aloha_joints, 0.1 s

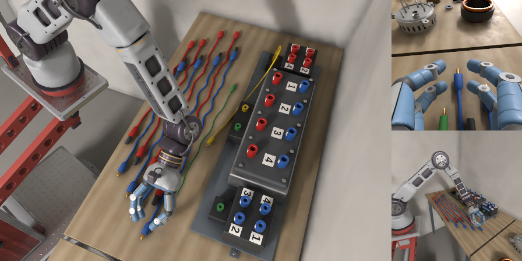R joints 86 43 108 -82 56 -123, 133 -588 58, -81 -22 -54, -25 97 -2, 30, tips 18 -23 147, 18 23 146, -18 23 146, -18 -23 147. Torso joints 361. Base. Camera 30 -827 852, 41 34 -85, 64 -77 1
[1.499, 0.751, 1.889, -1.429, 0.986, -2.143, 0.23, 0.018, -0.023, 0.147, 0.018, 0.023, 0.146, -0.018, 0.023, 0.146, -0.018, -0.023, 0.147, 0.361, 0.000, 0.000, 0.000]

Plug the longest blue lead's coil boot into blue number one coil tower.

[1.501, 0.757, 1.901, -1.449, 0.979, -2.122, 0.21, 0.018, -0.020, 0.147, 0.018, 0.023, 0.147, -0.018, 0.022, 0.146, -0.018, -0.021, 0.147, 0.361, 0.000, 0.000, 0.000]
